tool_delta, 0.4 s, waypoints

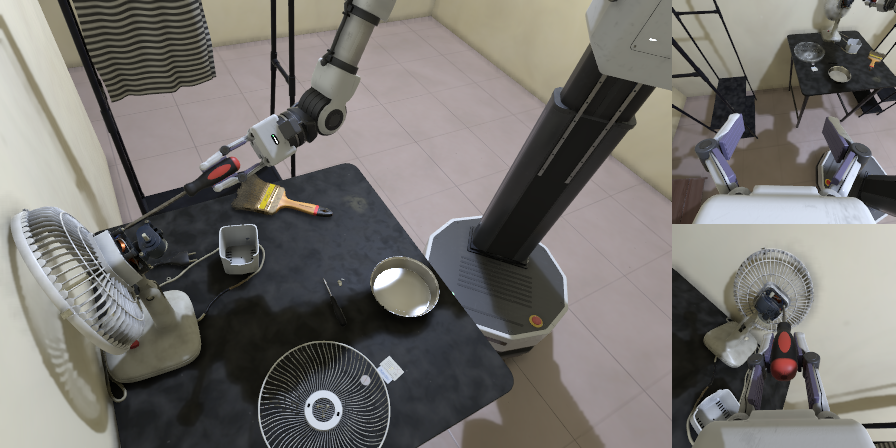R -149 482 489, -77 21 -61, -56 -68 48, 25. L 845 339 279, -81 51 -28, -31 2 95, 96. Camera 1533, 8 77 64, 100 -10 0

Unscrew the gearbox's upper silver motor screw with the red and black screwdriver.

R499500505500500463476 L501500501
